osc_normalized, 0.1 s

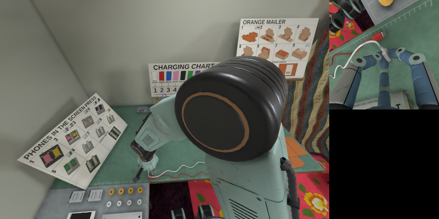R 275 252 52, -1 0 -100, 87 49 -1, 4, tips 0 -6 147, 15 8 146, -5 4 147. Base. Camera 55 201 695, 70 -8 -71, -12 -99 0

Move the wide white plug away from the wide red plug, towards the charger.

[0.045, 0.001, 0.038, 0.000, 0.000, 0.000, 1.00, 0.000, 0.000, 0.000, 0.000, 0.000, 0.000, 0.000, 0.000, 0.000, 0.000, 0.000, 0.000]
